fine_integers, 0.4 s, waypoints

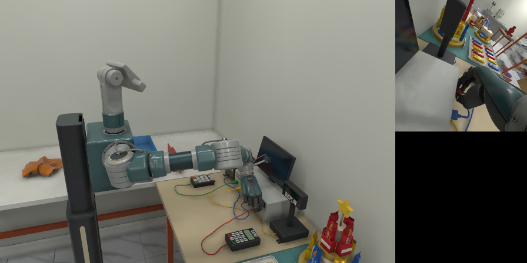R 587 -140 60, 10 -5 -99, -17 -99 3, 10, tips 13 35 123, 24 61 126, 5 59 125, -10 43 56, -22 42 51. Base. Camera 14 -1052 825, 30 88 -38, 95 -31 2
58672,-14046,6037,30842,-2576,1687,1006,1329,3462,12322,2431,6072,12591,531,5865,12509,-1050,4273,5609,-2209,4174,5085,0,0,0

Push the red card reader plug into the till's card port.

58200,-14254,5926,30917,-2485,1932,0,1600,4442,12043,2274,5218,12303,551,5338,12311,-1071,4299,5604,-2170,4176,5078,72,15,23
